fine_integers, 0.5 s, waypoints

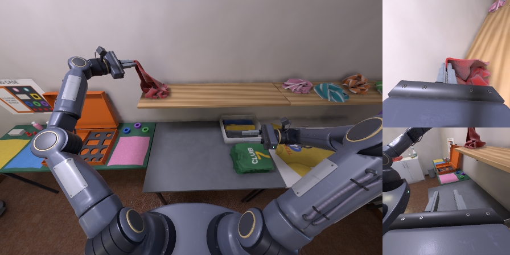R 425 -255 364, 18 95 -26, 98 -19 0, 36. L 733 298 578, 71 -68 -18, -61 -47 -64, 3. Base. Head 0 48. Camera 52 0 845, 67 0 -74, 0 -100 0
42511,-25499,36424,-15622,-12817,-11914,3597,73282,29842,57802,17729,-15964,19856,296,0,0,0,19,8368

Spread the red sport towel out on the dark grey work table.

42501,-25489,36440,-15621,-12816,-11918,3597,69297,26736,63677,19206,-13253,17430,0,8,-18,0,45,8361
